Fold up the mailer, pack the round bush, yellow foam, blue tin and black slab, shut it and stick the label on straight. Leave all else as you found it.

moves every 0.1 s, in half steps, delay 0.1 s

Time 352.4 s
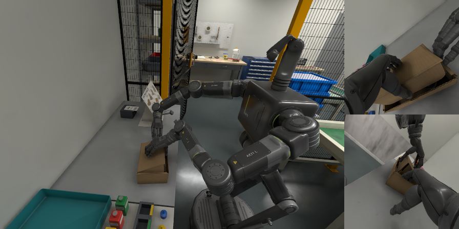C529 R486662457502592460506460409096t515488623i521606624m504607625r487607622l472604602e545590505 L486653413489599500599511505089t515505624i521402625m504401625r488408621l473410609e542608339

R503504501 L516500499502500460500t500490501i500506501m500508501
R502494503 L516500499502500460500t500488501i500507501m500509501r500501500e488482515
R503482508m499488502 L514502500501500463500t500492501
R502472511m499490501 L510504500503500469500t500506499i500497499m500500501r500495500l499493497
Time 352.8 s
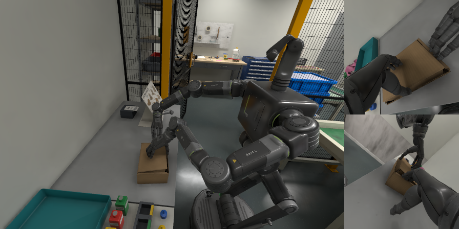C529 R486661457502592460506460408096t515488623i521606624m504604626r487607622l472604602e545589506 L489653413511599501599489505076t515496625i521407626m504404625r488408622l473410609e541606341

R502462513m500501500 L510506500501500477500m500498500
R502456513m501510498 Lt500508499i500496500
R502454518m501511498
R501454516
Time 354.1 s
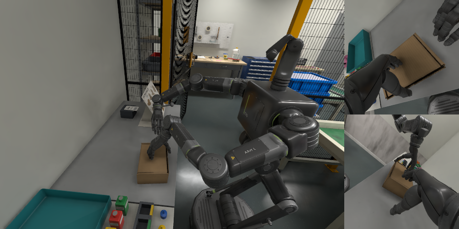C529 R486649462502593463505463407096t515488623i521606624m504606625r487607622l472604602e547579512 L491653413525597501597475505084t515503624i521404626m504403626r488404622l473406607e540604343

L503488498501502504500m500502500
L509476499500502514500
L513462498500500524500m500499500
L519458499500498529500
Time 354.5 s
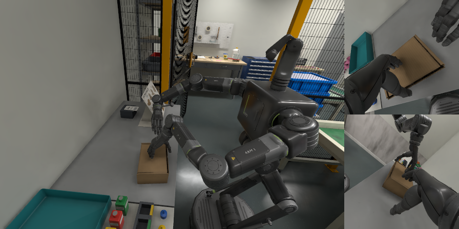C529 R486649462502593463505463407096t515488623i521606624m504606625r487607622l472604602e547579512 L491651413520598501598480504084t515503624i521404626m504405626r488404622l473406607e540604342

L522458500499500530500
L519464499499500527500
L512478499
hold
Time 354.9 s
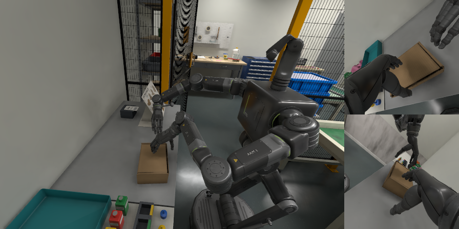C529 R486649462502593463506463407096t515488623i521606624m504606625r487607622l472604602e547579512 L494643413500600501600500505084t515503624i521404626m504404626r488404622l473406607e541603338

hold
hold
hold
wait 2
L502498499498500501500
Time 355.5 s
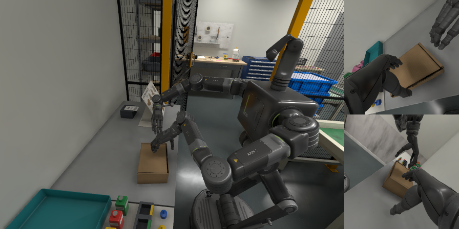C529 R486649462502593463506463407096t515488623i521606624m504606625r487607622l472604602e547579512 L494643413501600501600499505084t515503624i521404626m504404626r488404622l473406607e541603338

hold
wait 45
Lt500501500i500498500r500501500
Lt500504500i501495500m500497500r499517498l500503501
Lt500507499i502493499m501493500r501546481l503533500
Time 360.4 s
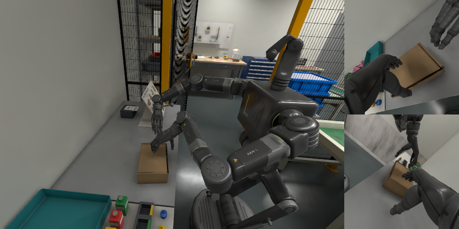C529 R486649462502593463506463407096t515488623i521606624m504606625r487607622l472604602e547579512 L494643413500600500600500505085t515503624i521403626m504404626r488404622l473406607e541603338

Lt500508499i502493499m502491500r502553456l507554480
Lr502534450l506547455
Lr501512468l503520453
Lr501501487l500502475
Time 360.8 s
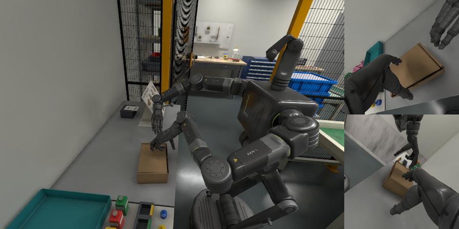C529 R486649462502593463506463407096t515488623i521606624m504606625r487607622l472604602e547579512 L494643413500600500600500505096t515512623i523395625m506395626r489459581l479460588e541603338

Lr500500495l500499493
Ll500500498
hold
hold
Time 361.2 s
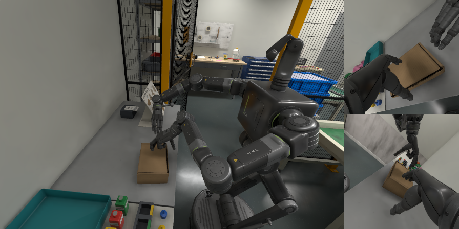C529 R486649462502593463506463407096t515488623i521606624m504606625r487607622l472604602e547579512 L494643413500600500600500505096t515512623i523396625m506394626r490460566l478461560e541603338

Ll500499499
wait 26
R537494487t500510502i500495501m500495500r500495500l500497502 L504472463501502502500t500491501i500505500m500504499e506482462
R571492476t500516502i500490501m500489500r500489500l500492504e538472559 L507450425502506503500t500485501i500510500m500510499e516470424
R595488469t500516501i500488501m500488500r500489500l500491505 L510448390502512506500t500485501i501510500m500511500e536470386
